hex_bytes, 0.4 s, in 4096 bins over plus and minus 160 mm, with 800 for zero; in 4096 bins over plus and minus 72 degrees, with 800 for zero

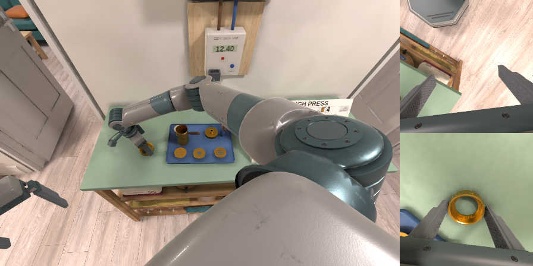R -272 751 486, 14 98 13, -69 0 72, 75. L -436 514 99, 0 100 0, -72 0 -69, 128. Base. Head -44 52. Camera 1610, 0 79 61, 100 0 0

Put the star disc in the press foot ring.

7ED7FC811800800800509800800800800800800000800800800800800
